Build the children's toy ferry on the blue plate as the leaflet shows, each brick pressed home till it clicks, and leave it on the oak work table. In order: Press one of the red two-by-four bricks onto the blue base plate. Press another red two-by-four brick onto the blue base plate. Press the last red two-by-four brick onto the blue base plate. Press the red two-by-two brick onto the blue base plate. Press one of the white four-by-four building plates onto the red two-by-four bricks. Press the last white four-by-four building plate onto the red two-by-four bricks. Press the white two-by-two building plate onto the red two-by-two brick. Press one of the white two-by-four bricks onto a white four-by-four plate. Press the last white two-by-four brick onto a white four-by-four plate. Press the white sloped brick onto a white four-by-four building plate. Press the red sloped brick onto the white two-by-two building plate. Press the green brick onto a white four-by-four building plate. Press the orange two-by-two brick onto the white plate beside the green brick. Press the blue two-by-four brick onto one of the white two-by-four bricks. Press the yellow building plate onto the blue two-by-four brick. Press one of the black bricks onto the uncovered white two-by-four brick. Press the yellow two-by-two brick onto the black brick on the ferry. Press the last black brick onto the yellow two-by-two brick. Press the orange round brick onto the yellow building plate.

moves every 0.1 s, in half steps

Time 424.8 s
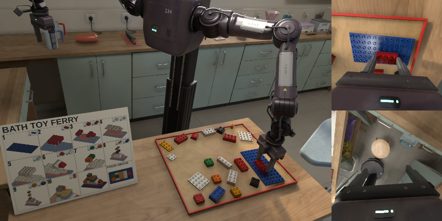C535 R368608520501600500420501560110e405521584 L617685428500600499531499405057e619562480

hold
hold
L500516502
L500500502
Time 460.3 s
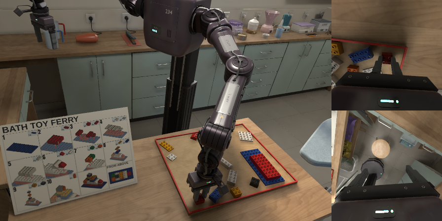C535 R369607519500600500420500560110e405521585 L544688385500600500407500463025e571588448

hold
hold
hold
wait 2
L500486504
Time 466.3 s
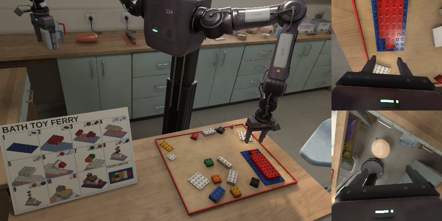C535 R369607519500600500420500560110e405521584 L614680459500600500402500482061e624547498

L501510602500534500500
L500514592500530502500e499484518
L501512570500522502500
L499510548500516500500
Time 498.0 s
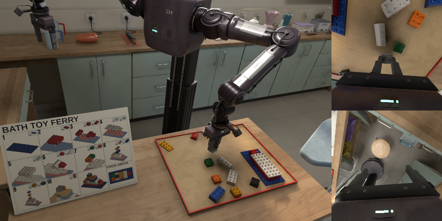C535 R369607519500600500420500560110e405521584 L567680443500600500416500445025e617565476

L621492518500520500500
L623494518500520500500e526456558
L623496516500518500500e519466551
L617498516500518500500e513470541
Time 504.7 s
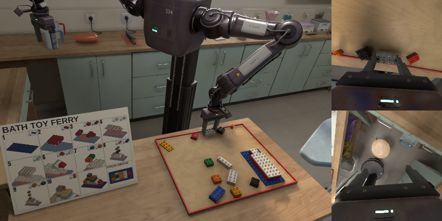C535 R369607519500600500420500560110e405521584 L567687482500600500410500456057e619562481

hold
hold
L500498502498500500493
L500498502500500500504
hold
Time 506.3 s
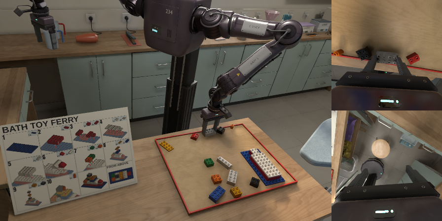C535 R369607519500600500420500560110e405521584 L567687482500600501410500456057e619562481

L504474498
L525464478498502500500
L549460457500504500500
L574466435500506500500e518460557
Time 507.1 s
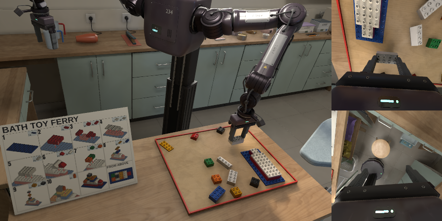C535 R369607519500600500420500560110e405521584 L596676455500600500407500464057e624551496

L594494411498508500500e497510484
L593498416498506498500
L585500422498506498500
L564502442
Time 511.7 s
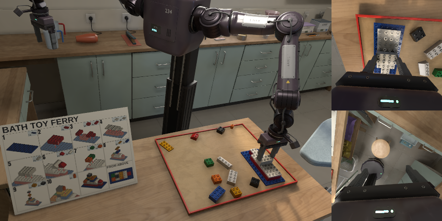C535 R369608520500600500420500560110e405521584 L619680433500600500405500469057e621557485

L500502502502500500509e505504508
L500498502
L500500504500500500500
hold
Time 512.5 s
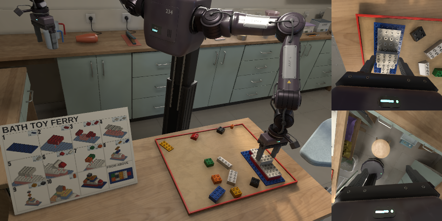C535 R369607519500600500420500560110e405521584 L619680433500600500405500469066e622557487

L500486500
L496474500500498500500
L475476492500484500500
L448486477500468500497
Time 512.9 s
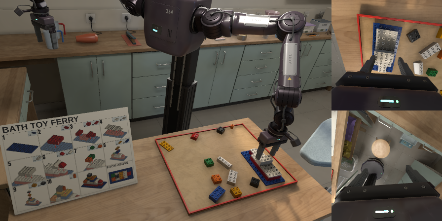C535 R369607519500600500420500560110e405521584 L616676431500600500408500461066e622556488

L429500465500454500507
L417514455500446500500
L413520454500442500500
L413522456500442500500
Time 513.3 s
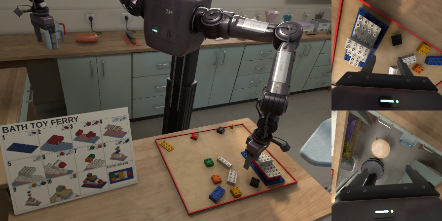C535 R369607518500600500420500560110e405521584 L597679421500600500431500427063e618563479

L419522457498444498500
L425522463498450498500
L442518474500462500500
L461512483500474500500
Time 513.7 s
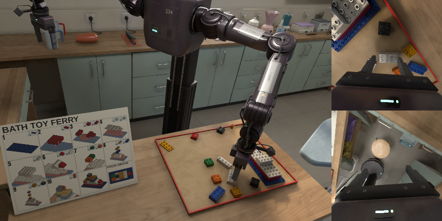C535 R369607519500600500420500560110e405521585 L583684413500600500459500409063e611571469

L479504491500486500500
hold
hold
hold
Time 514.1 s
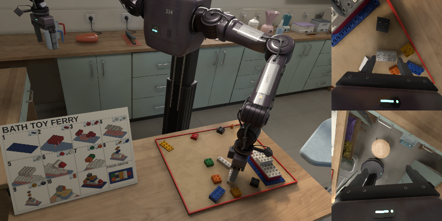C535 R369607519500600500420500560110e405521585 L581684412500600500463500407063e609572467

hold
hold
L500508504
L502516504
L502516504
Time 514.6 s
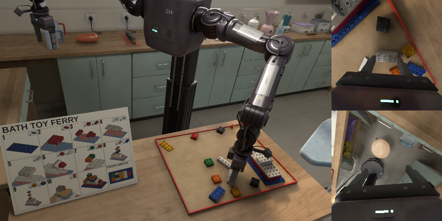C535 R369607519500600500420500560110e405521585 L582686413500600501463501407063e609573467

L500510502498502500500
hold
hold
hold
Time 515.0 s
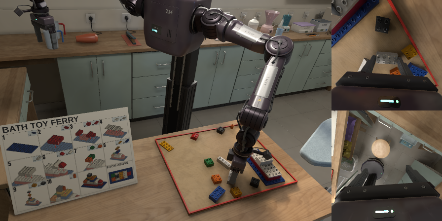C535 R369607519500600500420500560110e405521585 L582688413500600500462500407063e608573467

L500500504500500500488
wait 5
L500500502500500500493
hold
L500500502500500500504
hold
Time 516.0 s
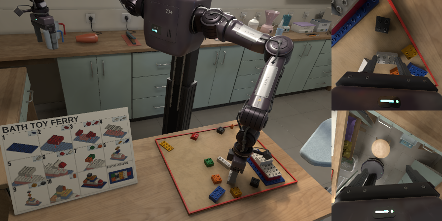C535 R369607519500600500420500560110e405521585 L582688413500600500462500407057e608573467

hold
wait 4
L500486502
L502472504500502500500
L519458509500512500500
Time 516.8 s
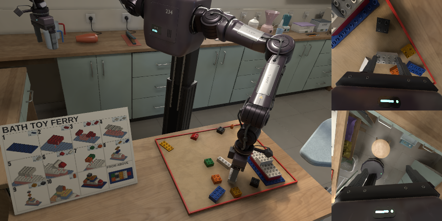C535 R369607519500600500420500560110e405521584 L582684413500600500460500408057e609572468

L541450515500524500500
L566448522500540500500
L584452528500552500500
L594462532500558500500
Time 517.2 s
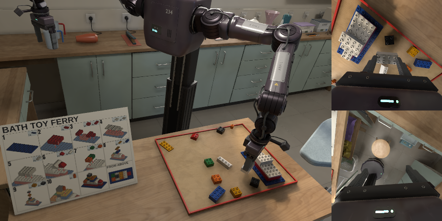C535 R369607519500600500420500560110e405521585 L598673418500600500433500426057e617565476

L598472531500560500500e525476542
L594482530500560500500
L586492526500554500500
L568502524500542500500
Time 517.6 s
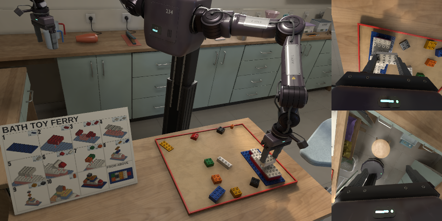C535 R369607519500600500420500560110e405521584 L616671423500600500410500457057e621559485

L545508517500528500500
L521508509500514500500
L506506504
hold
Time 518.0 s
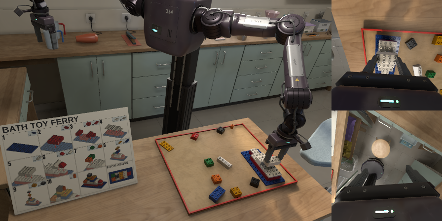C535 R369607519500600500420500560110e405521584 L622672424500600500405500469057e621558485

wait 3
L498498502
hold
L498496502500502500500
hold
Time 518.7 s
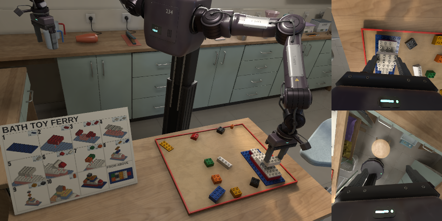C535 R369607519500600500420500560110e405521584 L622673424500600500405500469057e621558485

hold
hold
L500512504
L500524504
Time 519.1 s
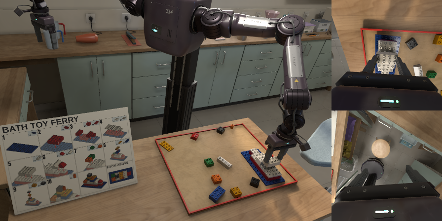C535 R369607519500600500420500560110e405521584 L622674425500600500405500470057e621559485

L498524502
L500518502
L498510504
L497504508
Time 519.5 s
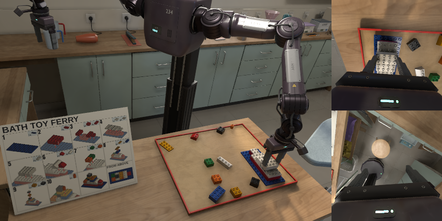C535 R369607519500600500420500560110e405521584 L622678425500600500405500470057e620560483

L499502508
L500506504
L500512504
L500520504
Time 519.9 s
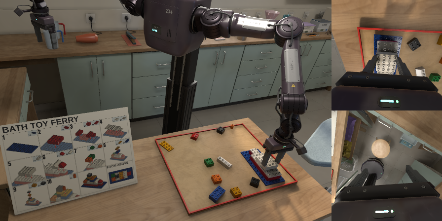C535 R369607519500600500420500560110e405521584 L622679425500600499405500470057e620560482

L500526504
L500528504
L500526504
hold
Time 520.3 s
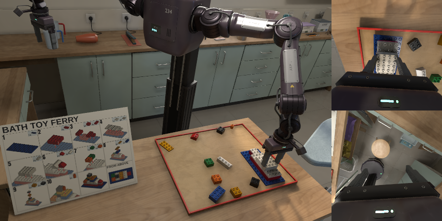C535 R368608520500600500420500560110e405521584 L622680425500600499405500470057e620561482

hold
L500512504502500500514
L500500504502500500509
L500498504
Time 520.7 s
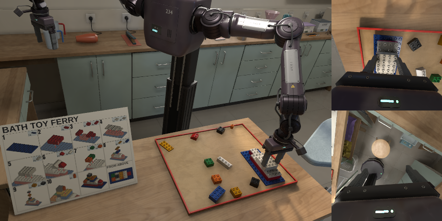C535 R369607518500600500420500560110e405521584 L622680425500600500405500470057e620560482

L500496504
hold
hold
hold
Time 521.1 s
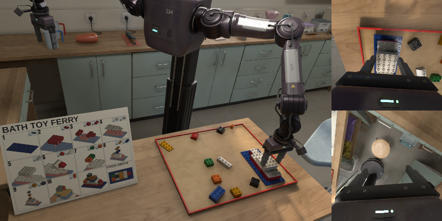C535 R369607519500600500420500560110e405521584 L622679425500600500405500470066e620560483

hold
L500486502
L494476502500502500500
L470476508500520500500
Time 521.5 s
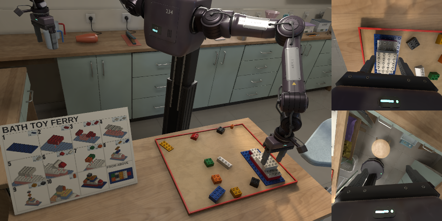C535 R369607519500600500420500560110e405521584 L621676425500600500404500472066e620559484

L443486512500542500497
L419500517500560500507e500506498
L403512519500570500500
L397520519500574502500
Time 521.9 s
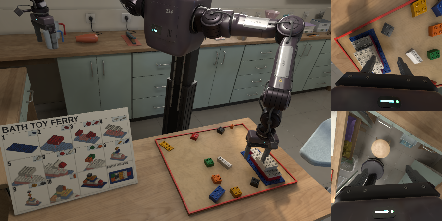C535 R369607519500600500420500560110e405521584 L605677428500600500401500512063e620559484

L399524521500574502500
L403522519500572500500
L411522518500566500500
L431518515500550500500
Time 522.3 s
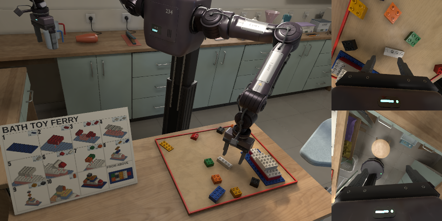C535 R369607519500600500420500560110e405520584 L582683432500600500425500566063e617563477

L453512513500534500500
L476506508500518502500
hold
hold
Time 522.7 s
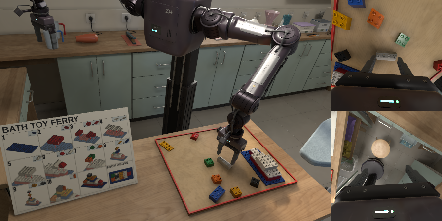C535 R369607519500600500420500560110e405520585 L577684433500600500433500574063e616566475

hold
L500506502
L500514502
L500516502
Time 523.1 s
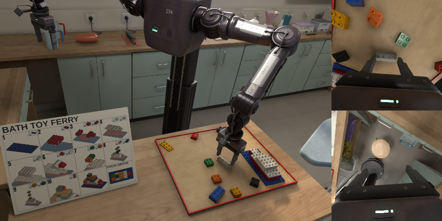C535 R369607519500600500420500560110e405521584 L577686433500600500433499574063e615566474

L502510502
L502504502
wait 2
L500500504500500500488
hold
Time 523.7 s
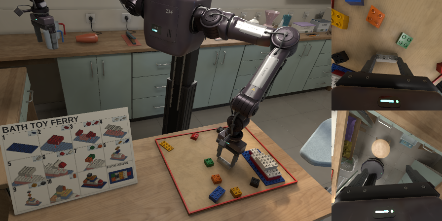C535 R369607519500600500420500560110e405520584 L577687433500600500433499574063e615567474

hold
hold
hold
L500498502
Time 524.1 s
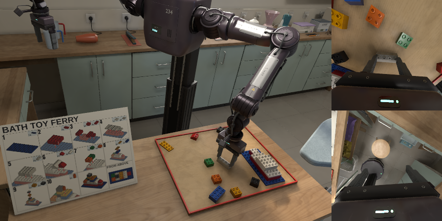C535 R369607519500600500420500560110e405521584 L577687433500600501433499574057e615567474

hold
L500498502498500500493
L500498502498500500504
hold
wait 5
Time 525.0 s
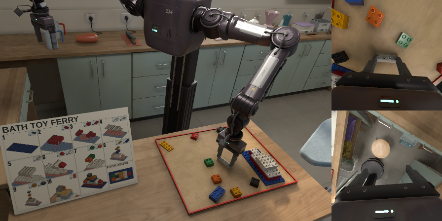C535 R369607519500600500420500560110e405521584 L577687433500600500433500574056e615567474

L500486502
L502472504500496500500
L520456507500482500500
L543446509500464500500
